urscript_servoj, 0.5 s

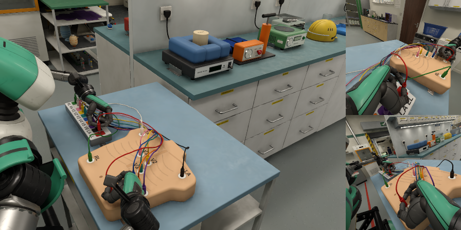R joints 142 129 -111 134 140 -80 -2, 292 -250 923, -38 72 -58, 84 53 10, 1, tips 19 35 107, 18 57 108, 7 45 62, -10 43 56, -22 42 51. L joints 106 78 -85 134 122 -41 23, 393 58 902, -42 -60 -68, -82 58 -1, 1, tips 17 -35 107, 19 -57 108, 7 -45 62, -10 -44 56, -22 -42 51. Torso joints 113. Base. Camera 95 -792 1523, 51 68 -53, 82 -57 5
servoj([2.4787, 2.2441, -1.9374, 2.3467, 2.4417, -1.3926, -0.0382]) # right
rq_move(253) # right
set_thumb([0.019, 0.035, 0.107]) # right
set_index([0.018, 0.057, 0.108]) # right
set_middle([0.007, 0.045, 0.062]) # right
set_ring([-0.010, 0.043, 0.056]) # right
set_little([-0.022, 0.042, 0.051]) # right
servoj([1.8426, 1.3590, -1.4904, 2.3392, 2.1267, -0.7106, 0.4083]) # left
rq_move(251) # left
set_thumb([0.017, -0.035, 0.107]) # left
set_index([0.019, -0.057, 0.108]) # left
set_middle([0.007, -0.045, 0.062]) # left
set_ring([-0.010, -0.044, 0.056]) # left
set_little([-0.022, -0.042, 0.051]) # left
set_torso([0.113])
set_base([0.000, 0.000, 0.0000])

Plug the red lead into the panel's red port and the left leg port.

servoj([2.4747, 2.2443, -1.9462, 2.3410, 2.4371, -1.3907, -0.0504]) # right
rq_move(255) # right
set_thumb([0.018, 0.041, 0.104]) # right
set_index([0.019, 0.052, 0.105]) # right
set_middle([0.007, 0.045, 0.063]) # right
set_little([-0.022, 0.041, 0.051]) # right
servoj([1.8389, 1.3588, -1.4920, 2.3384, 2.1277, -0.7068, 0.4034]) # left
rq_move(255) # left
set_thumb([0.018, -0.042, 0.104]) # left
set_index([0.020, -0.050, 0.105]) # left
set_middle([0.007, -0.045, 0.063]) # left
set_ring([-0.010, -0.043, 0.056]) # left
set_little([-0.021, -0.042, 0.051]) # left
set_base([0.000, 0.000, 0.0005])
